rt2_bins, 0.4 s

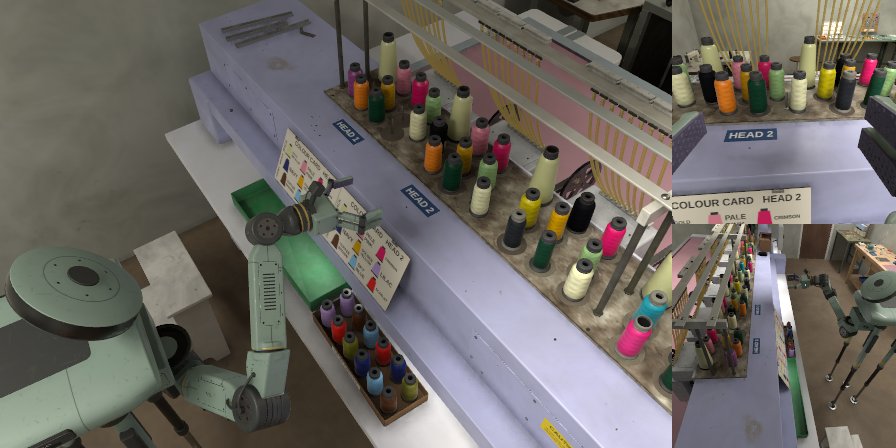R 765 -45 639, 99 0 -14, 0 -100 0, 120. Base. Camera 349 -827 1561, 26 61 -75, 88 -46 -7

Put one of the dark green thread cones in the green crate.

0 128 128 128 128 128 128 0 158 188 134
